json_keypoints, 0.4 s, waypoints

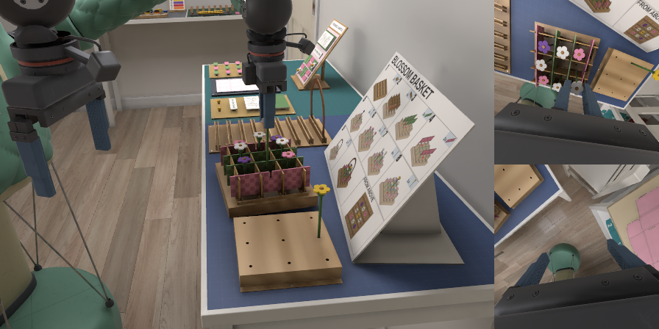R 645 -362 267, 0 0 -100, 0 -100 0, 110. L 812 -2 191, 0 0 -100, 45 -89 0, 23. Camera 985 -755 516, -24 84 -48, 96 26 -3
{"right": {"points": [645.3, -361.9, 386.6, 645.0, -296.6, 266.8, 645.1, -426.6, 266.5]}, "left": {"points": [811.7, -1.9, 310.5, 821.2, -21.2, 190.6, 802.1, 16.9, 190.5]}}

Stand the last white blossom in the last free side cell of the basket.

{"right": {"points": [645.7, -361.9, 386.4, 645.3, -296.6, 266.5, 645.5, -426.6, 266.2]}, "left": {"points": [811.9, -1.0, 295.9, 821.3, -19.9, 175.9, 802.6, 17.5, 175.8]}}
